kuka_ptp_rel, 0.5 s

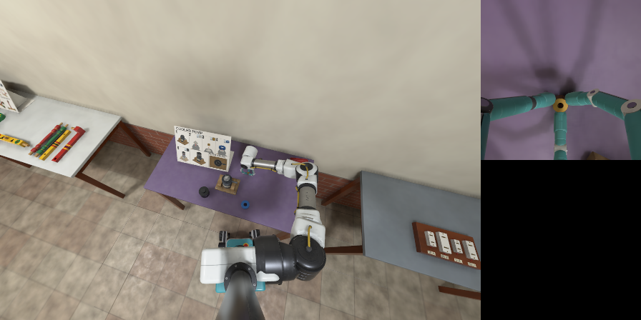R joints 70 24 -105 83 73 -65 -96, 581 -83 13, 0 0 -100, -95 33 1, 13, tips 0 -14 199, 11 6 200, -11 6 199. Torso joints 488. Base. Camera 43 -8 1215, 48 -1 -88, -3 -100 0

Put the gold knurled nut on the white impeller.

PTP_REL {A1 5.90, A2 2.57, A3 0.84, A4 8.02, A5 3.17, A6 -4.49, A7 -13.88}
GRIP(0.0)
SET_thumb({thumb_x 0.0, thumb_y 1.3, thumb_z -0.7})
SET_index({index_x -1.4, index_y -0.4, index_z -0.7})
SET_middle({middle_x 1.0, middle_y -0.1, middle_z -0.4})
